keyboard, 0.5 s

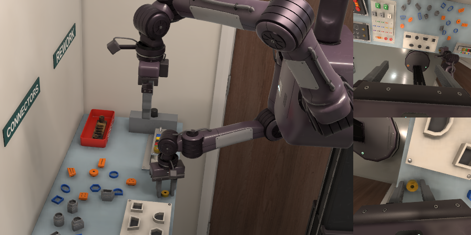R 43 1124 1398, 0 100 0, -96 0 -28, 36. L -27 617 1118, 0 100 0, 1 0 100, 110. Base. Camera 1138, 4 51 86, 100 -7 0

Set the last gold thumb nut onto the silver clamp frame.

R> w1 x36
